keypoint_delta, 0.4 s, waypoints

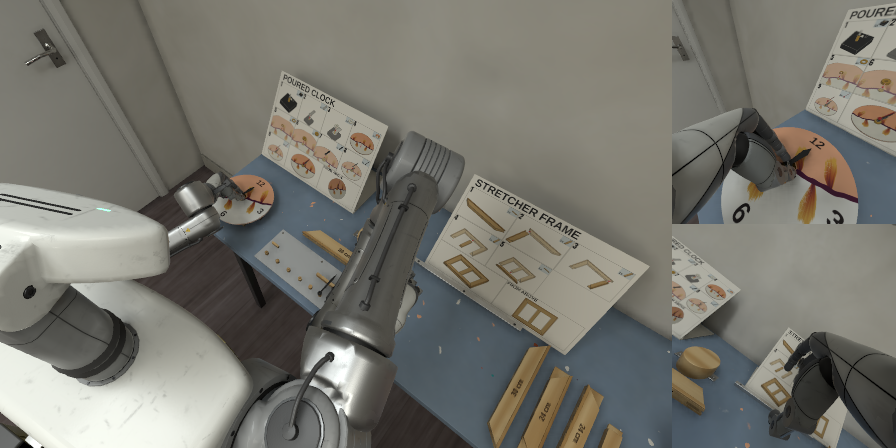R 144 812 367, 32 85 41, 50 -53 69, 41, tips 12 11 130, 16 90 132, 6 47 80, -11 44 72. L -309 945 767, 48 85 22, 43 -1 -90, 1, tips 16 -37 134, 17 -61 135, 7 -48 70, -11 -46 62. Base. Camera 1004, 0 82 57, 100 1 0

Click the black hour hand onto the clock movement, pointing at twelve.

R500500500502498503498502497t500500500i500500500m500500500r500500500 L500501500502499496498499504t500502500i500498500m500500501r500500500 B500500500
